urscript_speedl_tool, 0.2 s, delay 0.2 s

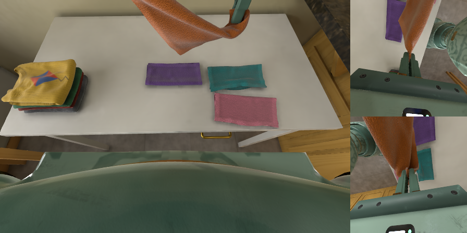R 134 183 309, 1 100 0, 0 0 100, 6. L -95 113 307, 13 99 0, 0 0 -100, 3. Base. Head 0 69. Camera 1292, 0 93 36, 100 0 0

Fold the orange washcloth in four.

speedl(in_tool([0.009, -0.002, 0.061, 0.01, 0.56, 0.01]), a=5) # right
rq_move(244) # right
speedl(in_tool([0.000, 0.000, 0.000, 0.00, 0.00, 0.00]), a=5) # left
rq_move(254) # left
set_base([0.000, 0.000, 0.00])
set_head([0.00, 0.00])
